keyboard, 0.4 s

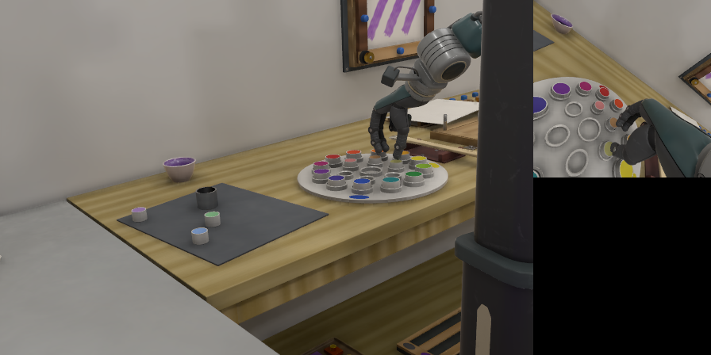R 217 325 1124, -5 100 6, -50 -8 86, 28, tips 16 25 125, 24 68 125, 6 68 125, -10 40 65, -22 39 59. Base. Camera 372, -2 31 95, 100 7 0

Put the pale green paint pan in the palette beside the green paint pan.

> a55 r22 s36 k1 q3 l1 x2 thumb 0 2 -1 index 0 -1 0 middle 0 1 0 ring 0 0 1 little 0 0 2
